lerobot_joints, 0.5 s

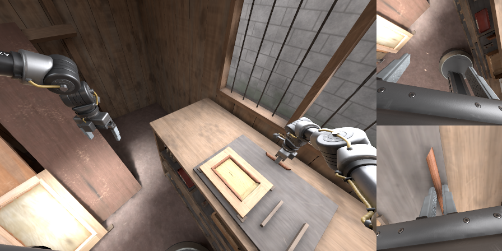R joints 74 27 -130 31 -49 29 -112, 612 -476 35, 0 0 -100, 68 -73 0, 13. L joints -51 139 29 109 -51 18 148, 495 393 301, 0 0 -100, 0 -100 0, 110. Torso joints 910. Base. Camera 131 7 758, 71 6 -70, 8 -100 0
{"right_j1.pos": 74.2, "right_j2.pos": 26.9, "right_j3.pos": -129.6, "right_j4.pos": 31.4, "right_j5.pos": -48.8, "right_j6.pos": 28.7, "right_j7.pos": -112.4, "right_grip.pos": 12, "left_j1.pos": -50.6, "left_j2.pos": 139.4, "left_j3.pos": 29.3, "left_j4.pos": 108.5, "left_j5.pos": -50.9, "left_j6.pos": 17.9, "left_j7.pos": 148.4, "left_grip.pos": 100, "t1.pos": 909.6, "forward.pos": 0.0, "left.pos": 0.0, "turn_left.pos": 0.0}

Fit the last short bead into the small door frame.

{"right_j1.pos": 80.9, "right_j2.pos": 35.5, "right_j3.pos": -120.8, "right_j4.pos": 51.8, "right_j5.pos": -56.2, "right_j6.pos": 15.2, "right_j7.pos": -102.5, "right_grip.pos": 0, "left_j1.pos": -50.5, "left_j2.pos": 139.3, "left_j3.pos": 29.3, "left_j4.pos": 108.6, "left_j5.pos": -50.9, "left_j6.pos": 17.8, "left_j7.pos": 148.4, "left_grip.pos": 100, "t1.pos": 909.4, "forward.pos": 0.0, "left.pos": 0.0, "turn_left.pos": 0.0}
